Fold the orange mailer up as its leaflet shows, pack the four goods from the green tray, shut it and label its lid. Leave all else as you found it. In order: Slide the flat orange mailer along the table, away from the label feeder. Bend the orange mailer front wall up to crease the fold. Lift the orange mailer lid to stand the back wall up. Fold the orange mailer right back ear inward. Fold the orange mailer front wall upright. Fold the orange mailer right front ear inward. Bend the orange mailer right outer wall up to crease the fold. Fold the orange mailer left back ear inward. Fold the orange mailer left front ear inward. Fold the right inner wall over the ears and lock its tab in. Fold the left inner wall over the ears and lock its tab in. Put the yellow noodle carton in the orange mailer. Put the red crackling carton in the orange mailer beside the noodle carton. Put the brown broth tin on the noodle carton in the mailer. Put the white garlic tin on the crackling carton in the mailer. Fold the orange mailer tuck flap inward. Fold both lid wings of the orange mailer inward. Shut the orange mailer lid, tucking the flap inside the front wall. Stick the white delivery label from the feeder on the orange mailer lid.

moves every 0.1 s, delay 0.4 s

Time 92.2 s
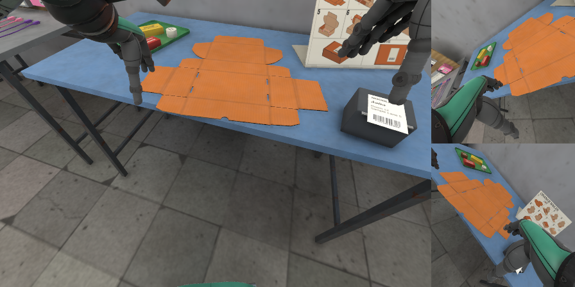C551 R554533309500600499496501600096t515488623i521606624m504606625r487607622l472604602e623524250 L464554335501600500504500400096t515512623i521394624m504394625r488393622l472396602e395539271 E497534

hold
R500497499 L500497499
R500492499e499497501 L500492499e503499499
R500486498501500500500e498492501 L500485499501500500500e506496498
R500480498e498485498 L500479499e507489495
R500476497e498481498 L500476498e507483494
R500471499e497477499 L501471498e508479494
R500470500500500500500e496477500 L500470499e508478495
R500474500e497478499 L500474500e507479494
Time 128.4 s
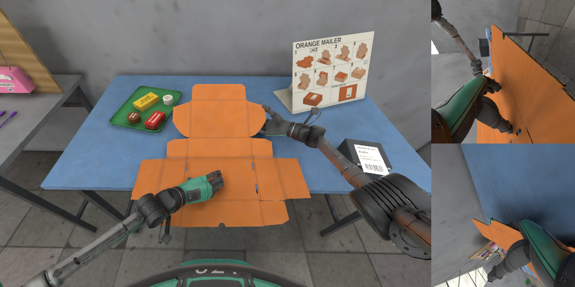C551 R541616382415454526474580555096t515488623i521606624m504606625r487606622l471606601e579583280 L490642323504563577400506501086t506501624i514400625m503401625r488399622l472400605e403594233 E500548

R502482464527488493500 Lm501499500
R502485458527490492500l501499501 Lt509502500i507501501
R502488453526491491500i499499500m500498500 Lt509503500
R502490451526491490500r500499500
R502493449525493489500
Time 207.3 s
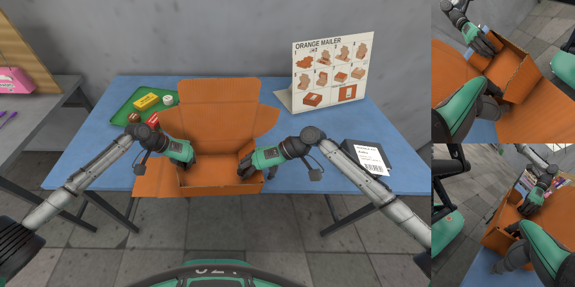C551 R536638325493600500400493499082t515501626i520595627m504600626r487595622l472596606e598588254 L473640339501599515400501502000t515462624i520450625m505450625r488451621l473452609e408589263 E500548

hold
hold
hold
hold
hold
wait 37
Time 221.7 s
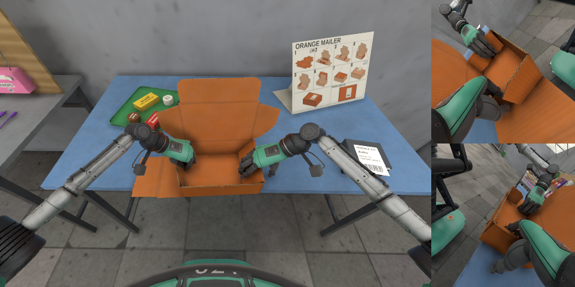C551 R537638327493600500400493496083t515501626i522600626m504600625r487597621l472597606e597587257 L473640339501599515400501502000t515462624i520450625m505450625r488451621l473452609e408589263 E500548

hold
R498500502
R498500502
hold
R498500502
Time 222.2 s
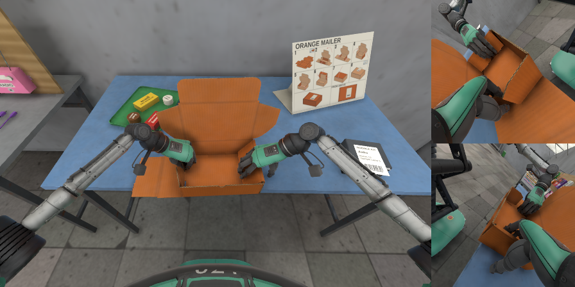C551 R536638327493600500400493496083t515501626i521600626m504600625r487596621l472597606e597587257 L473640339501599515400501502000t515462624i520450625m505450625r488451621l473452609e408589263 E500548

hold
R498500501
R498500501
hold
R499500502
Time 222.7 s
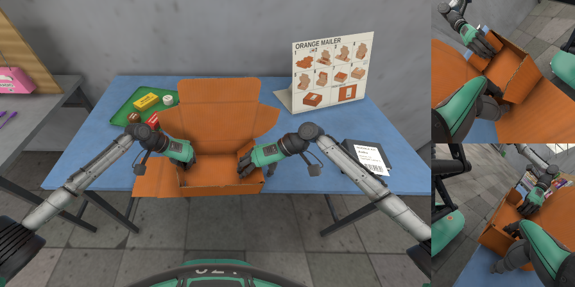C551 R535637327493600500400493496083t515501626i521600626m504600625r487596621l472597606e597587257 L473640339501599515400501502000t515462624i520450625m505450625r488451621l473452609e408589263 E500548

R499500502
R498500502
R498500502
R498500502
R498500501
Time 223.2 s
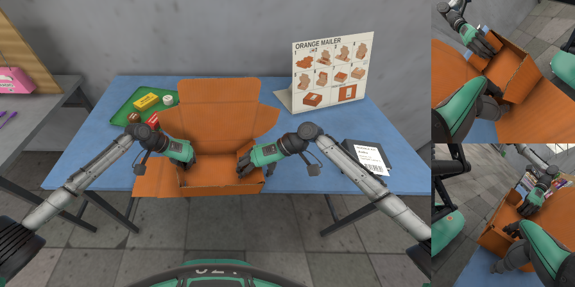C551 R535637327493600500400493496083t515501626i521600626m504600625r487596621l472597606e597588257 L473640339501599515400501502000t515462624i520450625m505450625r488451621l473452609e408589263 E500548

R498500501
R498500502
R498500502
hold
R498500501
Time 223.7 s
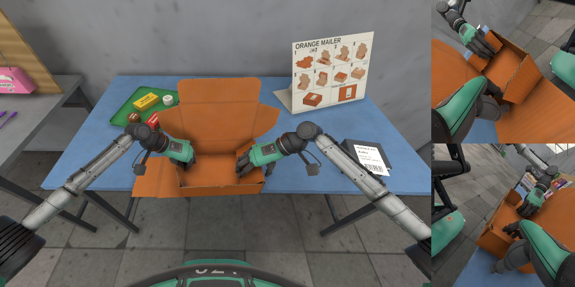C551 R534636326493600500400493496083t515501626i521600626m504600625r487596621l472597606e597588257 L473640339501599515400501502000t515462624i520450625m505450625r488451621l473452609e408589263 E500548

hold
R498500502
R498500502
R498499502
hold
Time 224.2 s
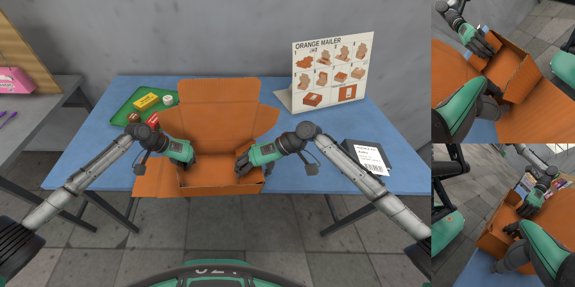C551 R533636326493600500400493496083t515501626i521599626m504600625r487596621l472597606e596588257 L473640339501599515400501502000t515462624i520450625m505450625r488451621l473452609e408589263 E500548

R499500502
hold
hold
hold
hold
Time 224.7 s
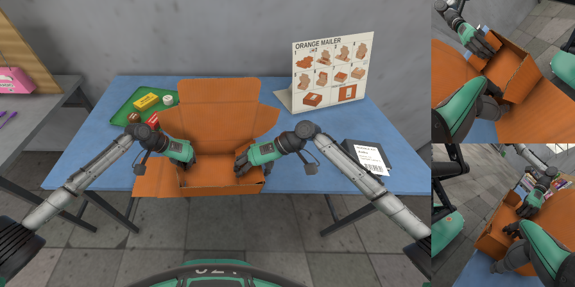C551 R532635327493600500400493496083t515501626i521599626m504600625r487596621l472597606e596588258 L473640339501599515400501502000t515462624i520450625m505450625r488451621l473452609e408589263 E500548

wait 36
R500501502
R502501503
R504501504500500499500
R505502505
R505502505500500498500
R505502505
R505501505
R505501505500500499500m500499500
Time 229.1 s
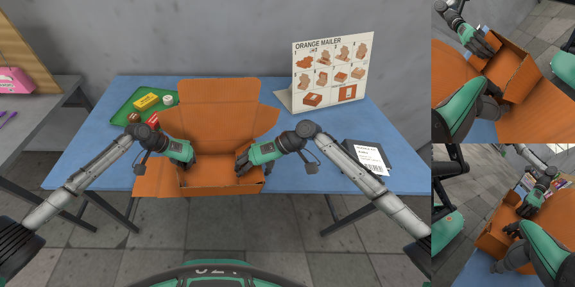C551 R533635327493600500400493496083t515501626i521600626m504600625r487596621l472597606e596588258 L473640339501599515400501502000t515462624i520450625m505450625r488451621l473452609e408589263 E500548

R505501506500500498500
R505502506
R505501505
R505500505499500499500
R505500506500500498500
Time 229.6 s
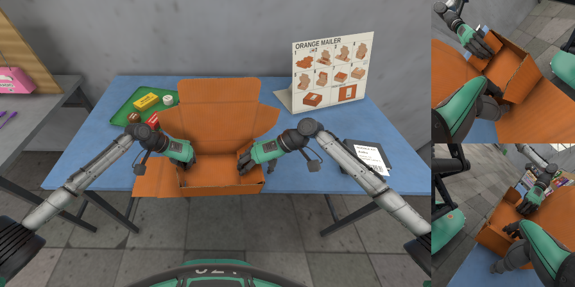C551 R536636329495600500400495496084t515501626i522600626m504600625r487596621l472597606e597587259 L473640339501599515400501502000t515462624i520450625m505450625r488451621l473452609e408589263 E500548

R505500506
R505500505500501499500
R505500505500501499500
R505500506500500498500
R506500506
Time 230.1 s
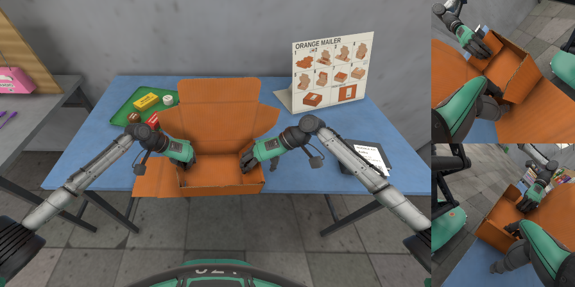C551 R539636331498600500400498495084t515501626i522600626m504600625r487597621l472597606e597586260 L473640339501599515400501502000t515462624i520450625m505450625r488451621l473452609e408589263 E500548

R505499506
R505499505499501499500
R505499505
R506499505500500498500
R506498505t500501500i499498500
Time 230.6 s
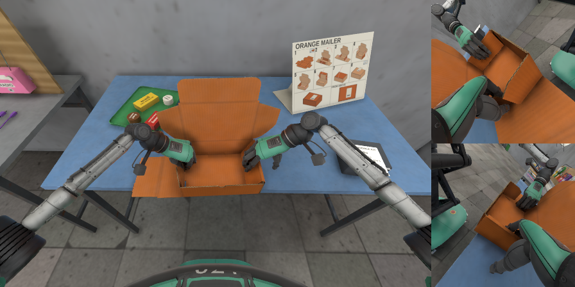C551 R541635333500600500400500495084t515501626i522600626m504600625r487597621l472597606e597585262 L473640339501599515400501502000t515462624i520450625m505450625r488451621l473452609e408589263 E500548

R505498505t500503500i499497501r500498501
R505499505t500504500i499496501m500498500
R505499504t500505500i500495501m500497500
R500501502500500500500t500505500i500494501m500496500r500498500
Rt500505500i500493501m500495500
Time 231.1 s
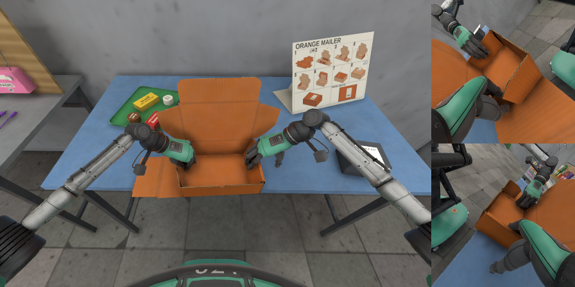C551 R543634334501600500400501495083t515502626i521600626m504600625r487598621l472597606e597584263 L473640339501599515400501502000t515462624i520450625m505450625r488451621l473452609e408589263 E500548

R500501501t500506500i500492501m500495500
R501501501499501500500t500507500i500492501m500494501r500498500
Rt500507499i500491501m500494500r500497500
Rt500507499i500490501m500493500
Rt500507499i500489501m500492500r500497500
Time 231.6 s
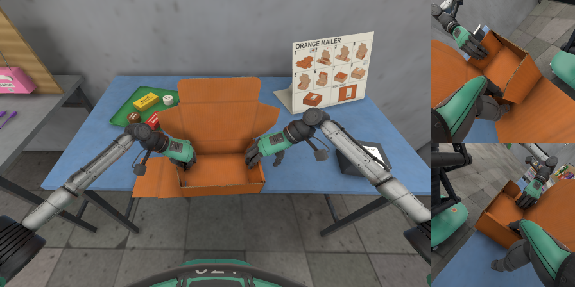C551 R543634334501600501400501495073t515510626i521598626m504598625r487598621l472597606e597584263 L473640339501599515400501502000t515462624i520450625m505450625r488451621l473452609e408589263 E500548

Rt501510498i500484500m500488500r500496500
Rt501512497i500482499m500486499
Rt501512496i500480499m500484499r500496501
Rt500510497i500480499m500485499r500496500
Rt500507498m500486499r500496500
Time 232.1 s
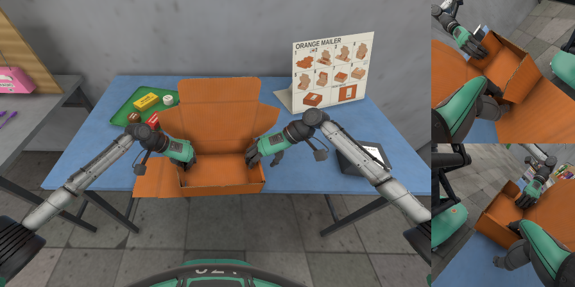C551 R543634334501600500400501496059t516521625i521595626m504595625r487595621l472597606e597584263 L474640338501599515400501502000t515462624i520450625m505450625r488451621l473452609e408589263 E500548

Rt500505499i499482499
Rt500507498i499478498m500484498r500496500l500499500
Rt500507498r500496500
Rt501508498i500477498m501483498r500496500l500501500
Rt501506498i500478498m501484498r500496500l500490503
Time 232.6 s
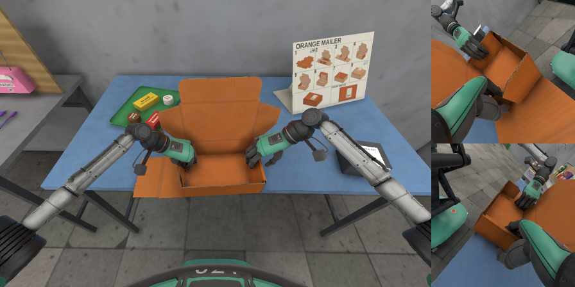C551 R542634334501600500400501496039t516535621i521589625m504589626r487590621l472597606e597584263 L474640338502599515400501502000t515462624i520449625m505450625r488451621l473451609e409589263 E500548

Ri500478497r500496500
Rt500506497i500476496m501483497r500495500 L494514499499499502500
Rt500505498r500495500l500496501
Rt500505498i500476496m501483497r500495500 L493515499
Rr500495500l500498500 L493515499
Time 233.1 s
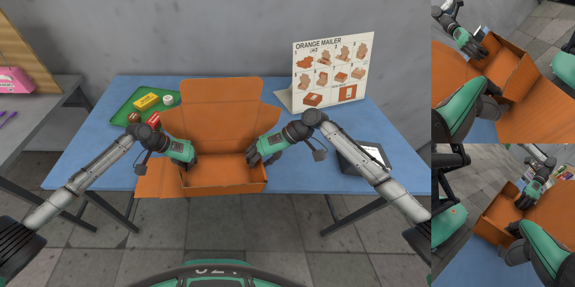C551 R542634334501600500400501495024t517545618i520583626m504584626r487584622l472589609e597585263 L475640338502599515400502503000t515461624i520448626m505449625r488450622l473451609e409589263 E500548

hold
Rr500495499
Rl500499500
Rr500495499
Rl500498500
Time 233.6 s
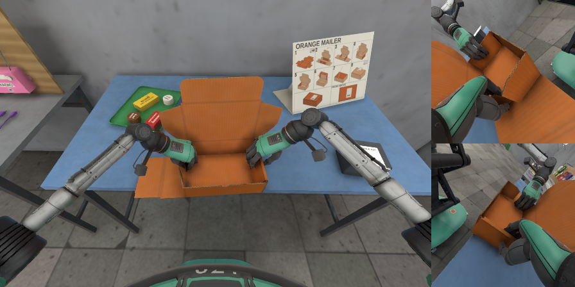C551 R542634334500600500400500495015t517549616i521579626m504580626r487580622l473584609e597585263 L475640338503599516400502503000t515461624i520448626m505449625r488449622l473450609e409589263 E500548

hold
hold
Rl500499500
Rl500499500
R508500502
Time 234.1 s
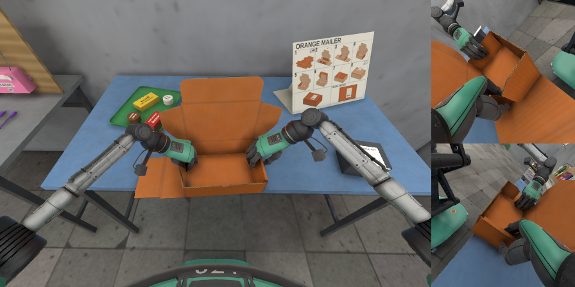C551 R542634334500600500400500495014t517550616i521578626m504579626r487579621l473583609e597585263 L475640338503599516400502503000t515461624i520448626m505449625r488449622l473450609e409589263 E500548

Rl500499500
Rl500499500
hold
Rl500499500
R507501502l500499500
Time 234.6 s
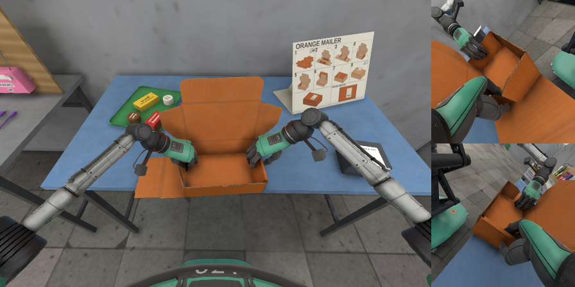C551 R542634334501600500400501495013t517550616i521578626m504578626r487578621l473581609e597585263 L475640338503599516400502503000t515461624i520448626m505449625r488450622l473450609e409589263 E500548

R504501501
R501501501500500500500l500498500
R499501501500500501500t501505498i499477495m500484496r500496500
R497501501t501507497i500479495
R496501501499500501500t501509496m500487497l500499500
R494501501t501512495i500483496r500496500l500499500
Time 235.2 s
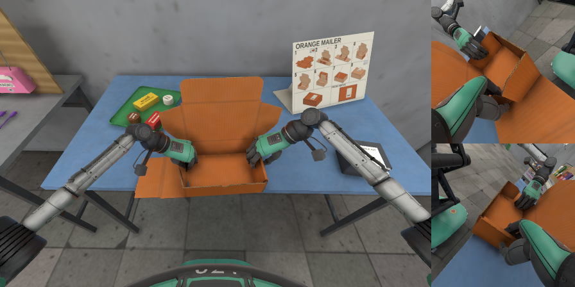C551 R541634334501600500400501495013t517549616i521576625m504577626r487577621l473580609e596585263 L475640338502599516400502503000t515461624i520448626m505449625r488450622l473450609e409589263 E500548

R492501500499500502500t501513494m500492498
R490501500t501515493m500493498r500496500l500498500
R491502500500499501500t502516492i499487497m500493499r500497500
Rt502517492r500497500
Rt502518491r500497500l499499500
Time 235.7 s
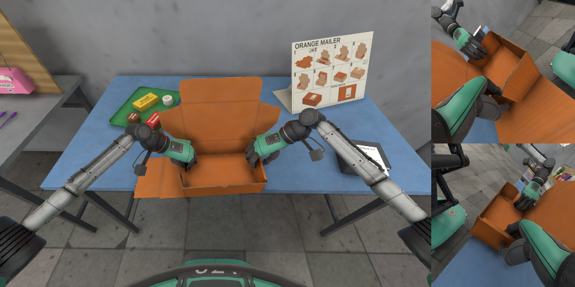C551 R539634334499600500400499495006t517546618i521567625m504568625r487572621l473578609e595585264 L474640338502599516400502502000t515461624i520449626m505449625r488450622l473451609e408589263 E500548

Rr500497499l499499500
Rr500497499l500498500
Rr500497500
Ri500489496m501496498l500498500
Rr501497500
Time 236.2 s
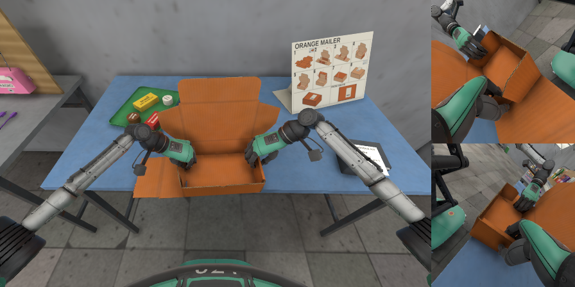C551 R538634334498600500400498495005t517545619i521564625m504565625r487566620l473575609e594585264 L473640339501599516400501502000t515461624i520449625m505449625r488450621l473451609e407589263 E500548

Rt502516492i500491497m500497499r501496499l500498500
R495503501499500502500t501513494i500492498m500497500
R496505501499500504500t501510496i500494499m500498500r500498500
R497506501499500506500t500509497i500495499l500499500
R498507500499500506500t500507498i499496499m500499500
R498507500499500506500
R499508500499500506500i500497499r500497499
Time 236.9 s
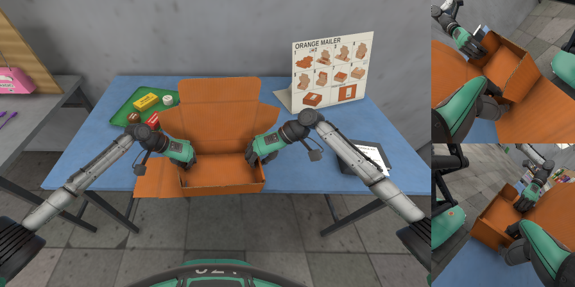C551 R538634334496600500400496495004t517545619i521564625m504565626r488565621l473572609e594586263 L473640339501599516400501502000t515461624i520449625m505449625r488450621l473451609e408589263 E500548

R499508500499500506500l500499500
R499508500499500506500t501507497
R500508500499500506500t501506498i500497500r500498500
R500509500499500506500t501505498i500498500m500499500
R500509500499500506500m500499500
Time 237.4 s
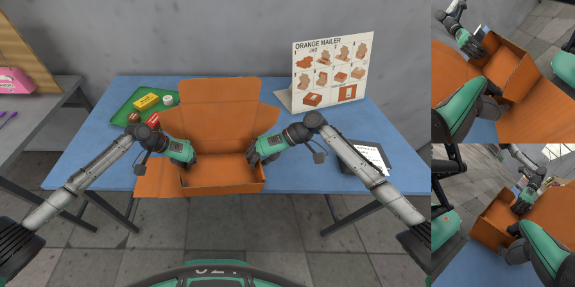C551 R538635334485599499401485495005t516545620i521564625m504565626r488565621l473572609e594587262 L474640339502599516400501502000t515461624i520449625m505449625r488450621l473451609e408589263 E500548

R500508500499499506500t501506498i500496499r500496499
hold
R499506500499500501500t501505498i499497499m500499500r500497499l500498500
hold
hold
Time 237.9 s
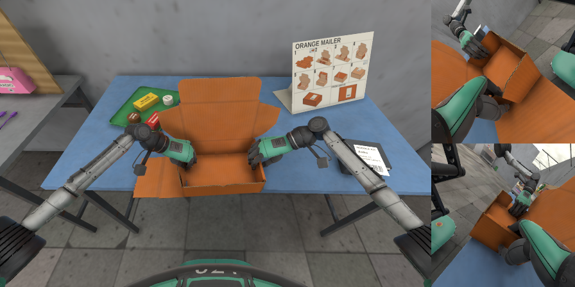C551 R539637334474597499403474495005t516545620i521565626m504565626r487566622l473571609e593588261 L474640339502599516400501502000t515461624i520449625m505449625r488450621l473451609e408589263 E500548

R498504501499500499500l500498500 L496513499t503474489i499514494m500507497r500503499
R497503501499500498500 L496512499t501489497i500506498m500503499r500501499l500501500
R495503500499500498500 L496511500t501500500i501500500m500499500r500499500l500499500
R494502500499501498500t501504499i500498500r500498499 L497509501i501499500m500500499r501500500l501500500
R494501500499501497500t500502500i500499500m500500499r500499500l500501500 L497508500t501500499i500498500m500499500r500499500l500499500
R493501500t500500499i500501500m500501500r500501500 L497507499t500498499i500499500
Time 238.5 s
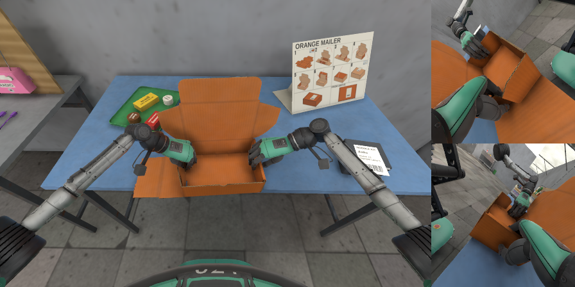C551 R539637334473596499404473494005t516545619i520565625m504565626r487565622l473570609e593588261 L474640338501599515400501502000t514462624i519449625m505449625r488450622l472451609e408589263 E500548

R492500500500500498500t500500499i500502500m500502500r500502500l500502500 L497506499t500500499i500496500m500497500r500497500l500497500
R492500500500500497500t500502499i500501500m500501501r500501500l500501500 L498504499t500501500i500494501m500496500r500496500l500496500
R493499500t500502499i500501500m500501500r500501500l500501500 L499503499t501508499i501485500m500490500r500489500l499489500
R494498499500500498500t500501500i500503500m500503500r500503500l500503500 L500500499t501504500i501488501m500495500r500494500l499492500
R494495499500500498500t500489502i500509500m500508499r500508500l500509500 L501493499500498500500t501510500i502482500m499492500r500490500l500491500
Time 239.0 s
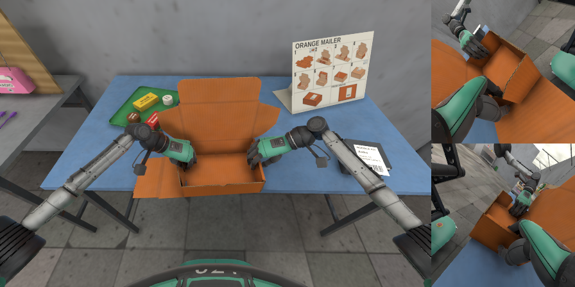C551 R537636334477597498403477495008t516542620i520565625m504565626r487565622l473570609e593588261 L473640338501599515400501502001t515465624i520449625m505448625r488449621l473450609e408589263 E500548

R495489499500500497500t499490502i500502500m500502499r500502500l500502500 L502484498499496500500t500504500i502487500r500495500l500492500
R496477500500500497500t499482503i500505500m500505500r500505500l500505500 L504473497499493501500t500508500i501491500m499490500r500490500l499489500
R497467499t499490502i500501500m500500499r501500500l500499500 L505465496499490501500t500503500i500500501m500494500r500495500l500492500
R497461500500500498500t500488502i500507500m500506500r500506500l500506500 L506460495499489501500t500507500i499497501m500491500r500491500l500490500
R495463499t500496501i500501500m500501500r500501500l500501500 L504462494499490499500t500504500i499499500m500495500r500495500l501495500
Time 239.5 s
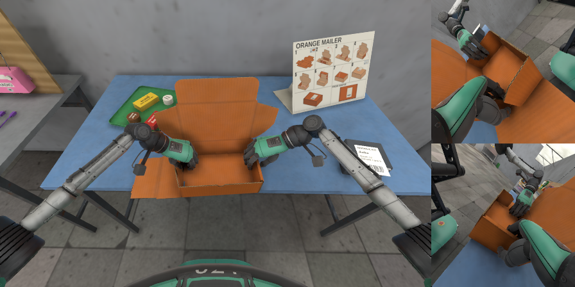C551 R536635333481598498402481495015t516539621i520569625m504569626r487569622l473574609e594588260 L473639337500599514400500501017t515470624i521436625m505440625r488440621l472440609e408589262 E500548

R487472499500500498500t500492500i500506500m500506500r500506500l500506500 L496475491500493493500t500509500i499493500m500491500r500491500l500491500
R478483499499500498500t500498500i501500500m500501500r500501500l500501500 L486489486502495486500t500503500i500498500m500497500r500497500l500497500
R467491498t500493500i500506500m500507500r500507500l500505500 L482498483503496481500t500507500i500493500m500493500r500493500l500494500
R460494496499499499500t500498500i500501500m500501500r500502500l500501500 L482500481504495480500t500502500i500497500m500498500r500497500l500497500
R458497495500500498500t500493500i500507500m500507500r500507500l500506500 L485503481504494480500t500507500i500492500m500492500r500492500l501495500
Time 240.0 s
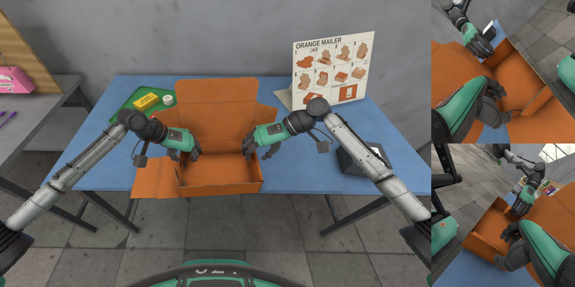C551 R533618333485599499401485495040t515520625i521575625m504575626r487575622l473579609e596584264 L475621335498599513401500484038t515480624i521427625m504427625r488427621l472425609e403586260 E500548

R458499496500500498500t500498500i500501500m500501500r500501500l500501500 L488504480504493480500t500501500i500498500m500498500r500498500l500497500
R458501496500500498500t500493500i500506500m500507500r500506500l500506499 L491506479505492481500t500506500i500493500m500493500r500493500l500493500e500505451
R457502495500500498500t500498500i500501500m500501500r500501500l500501500 L492507478505491482500t500502500i500498500m500498500r500498500l500497500e508508449
R457502495501500498500t500493500i500507500m500507500r500507500l500506499 L493509478506491482500t500507500i500493500m500493500r500493500l500494499e516509449
R458501495501500498500t501498500i500502500m500502500r500502500l500502500 L494508479507490483500t500502500i500499500m500499500r500499500l500499500e523510449
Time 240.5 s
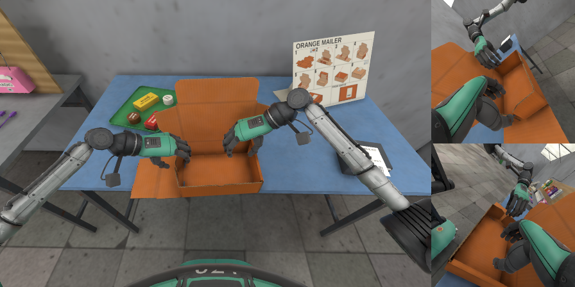C551 R516615332489599497401489495053t515513625i521581626m504581625r487582622l473586610e587586270 L469620327528594520408532476054t515488624i521419625m504419625r488418622l473418609e394586238 E500548

R459502495501500498500t501493500i500507500m500507500r500507500l500505498 L495509479507489484500t500506500i500494500m500494500r500494500l500496500
R460504494501500498500t500497500i500503500m500503500r500503500l500502499 L496510479507488484500t500501500i500499500m500499500r500499500
R464505494501500498500t500492500i500508500m500508500r500508500l500506497 L496510480507487485500t500507500i500494500m500493500r500493500l500494498
R470505494501500498500t500497500i500503500m500503500r500503500l499505498 L496510481508487486500t500502500i500499500m500499500r500499500l500498499
R477506495t500493500i500507500m500507500r500507500l499507497 L496509483509488486500t500507500i500494500m500493500r500494500l499494497
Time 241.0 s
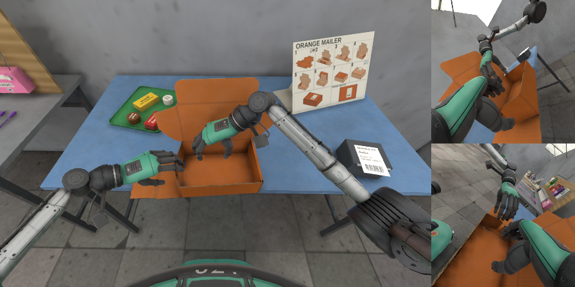C551 R497615330493600498400493495065t515507625i521587626m504587626r487587622l473591609e577587275 L465622318549581533425558469065t515493624i521413625m504413625r488412622l473411609e399589218 E500548

R482506496500500499500t500492500i500508500m500508500r500508500l499507497 L496510486510487486500t500501500i500498500m500499500r500499500l500498499
R490505498l499507497 L497510489510487487500t500507500i500493500m500493500r500493500l500495498e538502485
Rl499506497 L497511491510487488500t500502500i500498500m500498500r500498500l500500501e526501492
L495511494511487489500t500507500i500493500m500493500r500493500l500495498e526504499
L494512497511487489500t500502500i500498500m500498500r500498500l500498499
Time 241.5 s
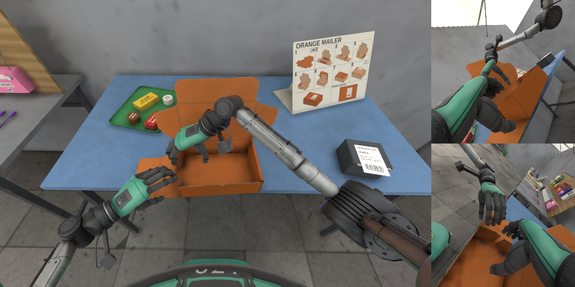C551 R479618327497600499400496494082t515498625i521596626m504595626r487596622l473594607e565588279 L463626308558558557454581465078t515500624i521407625m504407625r488406622l473406607e426594195 E500548

L494511502512487489500t500506499i500494499m500493500r500493500l499493496
L495511505511488490500t501506499i500495499m500493500r500493500l499494497e523511517
L497507504507493494500e510507512
L499503502503497498500e501503505
hold
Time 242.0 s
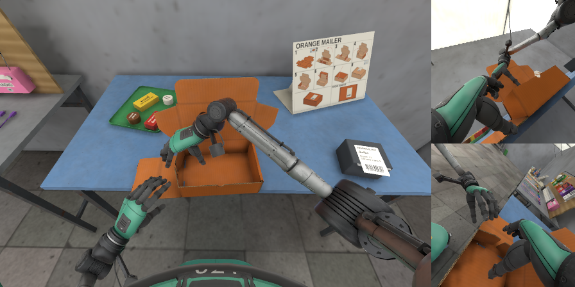C551 R477619327497600498400497494094t515493624i521601626m504601626r487602622l473598606e564588279 L460631305552534579479594473091t515506624i521400625m504401625r488400622l473401605e442596194 E500548

hold
hold
hold
R500499500
R500499499 L499500499
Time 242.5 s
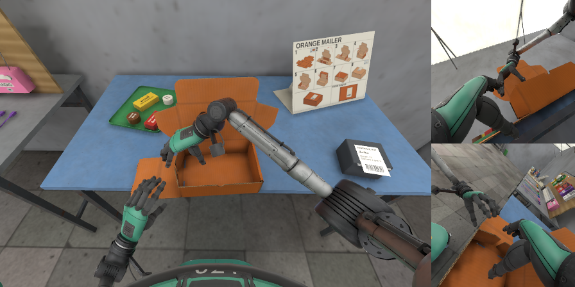C551 R477619327497600498400497494094t515493624i521601626m504601626r487602622l473598606e564588279 L459633306546522586489597481096t515512623i521395624m504394625r488393622l472396602e444598197 E500548

L499499498
hold
hold
hold
R498513500
R496526500
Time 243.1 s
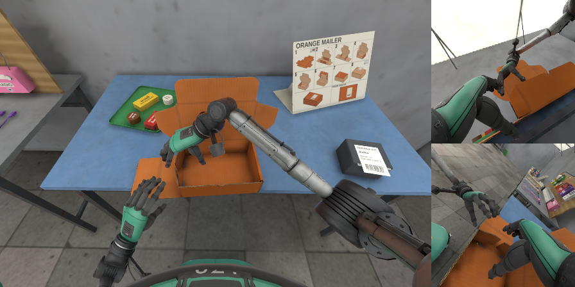C551 R477619327497600498400497494094t515493624i521601626m504601626r487602622l473598606e564588279 L458633306546523586489597480096t515512623i521395624m504394625r488393622l472396602e444598197 E500548

R494534500
R496532501
R504525501
R514517502
R522511502
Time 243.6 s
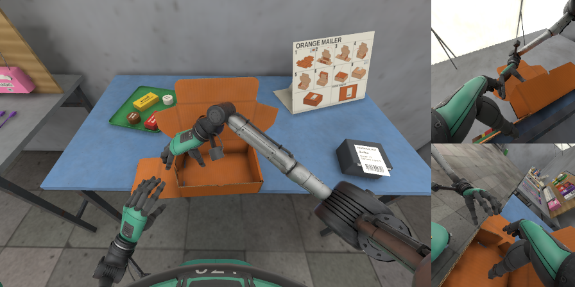C551 R477625327497600498400497494094t515493624i521601626m504601626r487602622l473598606e563589277 L458633306546523586489597480096t515512623i521395624m504394625r488393622l472396602e444598197 E500548

R525508502 L501500500
R523509501l499503498
R517511501
R511513501i500500499l499504498
R509513501
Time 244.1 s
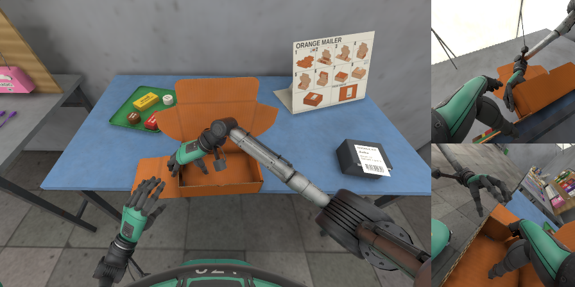C551 R482636327497600499400497494094t515493624i521601626m504601626r487602622l473599605e567591274 L458633306546523586489597480096t515512623i521395624m504394625r488393622l472396602e444598197 E500548

R505509500i500500499l499504498
hold
hold
hold
R500504500l500499500
